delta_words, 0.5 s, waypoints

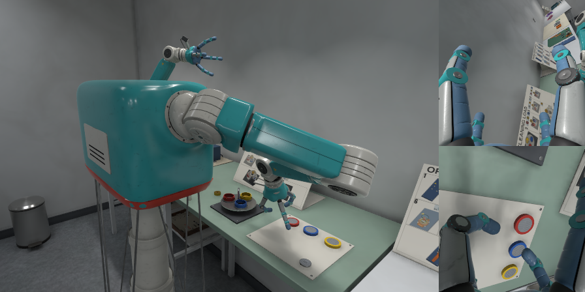R 213 455 843, 25 92 31, 96 -28 8, 43, tips 0 -28 111, 96 0 108, 0 28 111, -95 0 110. L -29 -82 1180, 89 7 -46, -46 -5 -89, 126, tips 0 73 123, 73 0 123, 0 -73 123, -73 0 123. Base. Camera 532, 0 26 97, 100 0 0

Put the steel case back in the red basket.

R right 39 down 48 near 182 tipnear 17 tipleft 14 close 1t500501500i500500500m500500500r499500499 L right 0 tipaway 0 B500500500
